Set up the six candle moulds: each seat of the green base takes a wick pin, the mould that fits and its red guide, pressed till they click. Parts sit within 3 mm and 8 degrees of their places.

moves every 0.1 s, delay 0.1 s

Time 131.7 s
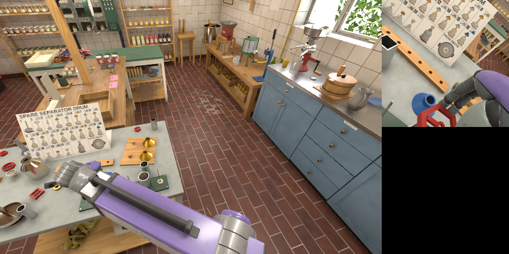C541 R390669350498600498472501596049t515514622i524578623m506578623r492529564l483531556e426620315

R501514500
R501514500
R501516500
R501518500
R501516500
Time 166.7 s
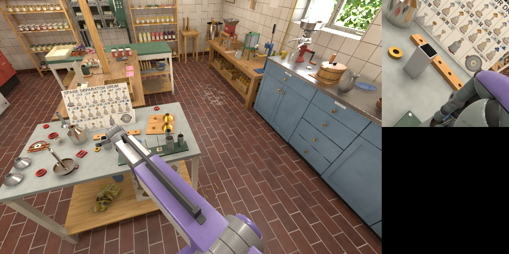C542 R400678408499600501457499590004t516539620i523558622m506558621r492532578l482532569e433627366

R501489500t499490503i501507501m500508503l500500501
Ri501502500m500503501
Rt500499501i500499500m500499500
R501499500t500502500
Rm500498500
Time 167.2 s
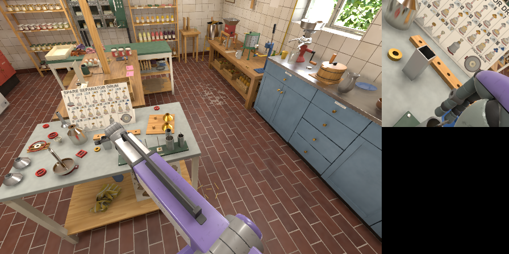C542 R400675407500600500457500590019t515530623i524564623m506565623r491531578l482532570e433624365

R502497500t500500499i500501500m500501500
R507488504500499500500t500495500i500505500m500505500
R515478509500498500500t500492500i500508500m500508500
R527474516500496500500t500489500i500511500m500510500
R537475523500494500500t500489500i500511500m500511500
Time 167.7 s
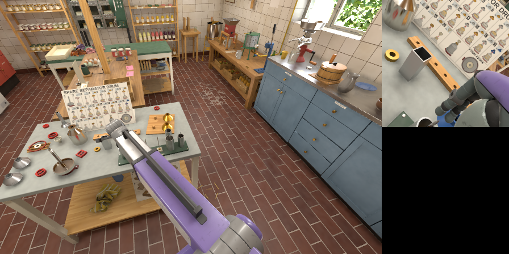C542 R404670410500600500455500589028t515526622i524569623m506570623r491531578l482532570e438619369

R544481527500493500500t500488500i500512500m500511500
R546488529500493500500
R547494529500493500500
R547498529500493500500
R547503529500493500500
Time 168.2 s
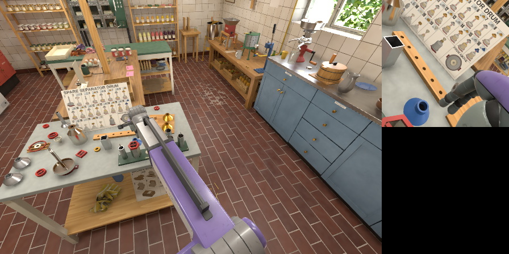C542 R426663424500600500444500583054t515513622i524582623m506582623r491531578l482532570e460614383

R547506530500493500500
R546509529500493500500
R546512528500493500500
R545515527500493500500
R542516526501493500500
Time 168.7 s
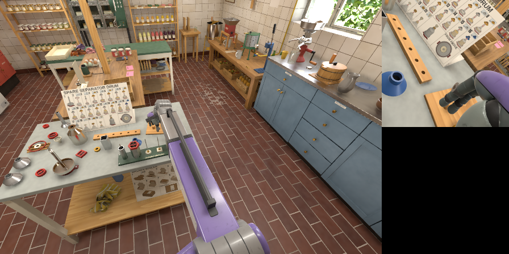C542 R450668439500600499434500575054t515513622i524582623m506582623r491531578l482532570e481619398

R534516521501495500500
R524516515500497500500
R513510507
R505503502
hold
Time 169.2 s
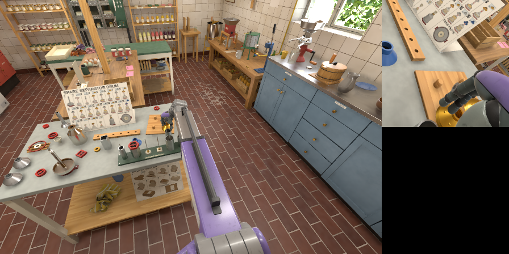C542 R463675447500600500429500570054t515513622i524582623m506582623r491531578l482532570e491624406

hold
hold
R500499499
R499499499
hold
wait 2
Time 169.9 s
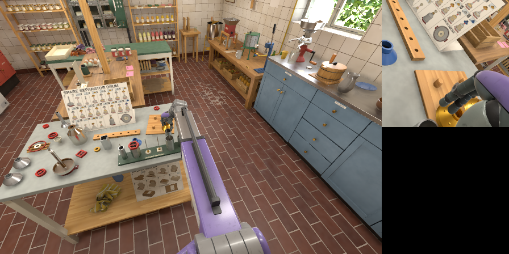C542 R462675447500600500429500570054t515513622i524582623m506582623r491531578l482532570e490624406

R500513499
R500526499
R500529500
R501524500
R501514499
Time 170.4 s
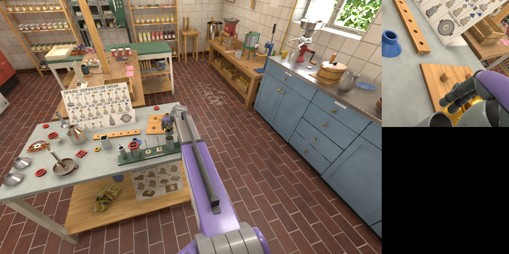C542 R462686447500600500429500570055t515513622i524582623m506582623r491531578l482532570e490633406

hold
hold
Rt500502500i500502500m500498500
Rt500506500i500498500m500494500
Ri500498500
Rt500503500i500498500m500494500
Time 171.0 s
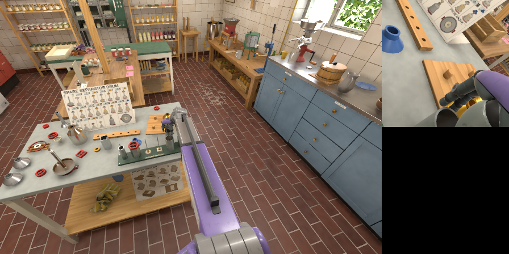C542 R462687447500600500429500570047t515517622i524582623m506577623r491531578l482532570e490635406

Ri500499500m500494500
Rm500494500
Rt500501500m500494500
Rt500502500m500494500
Rt500503500m500498500
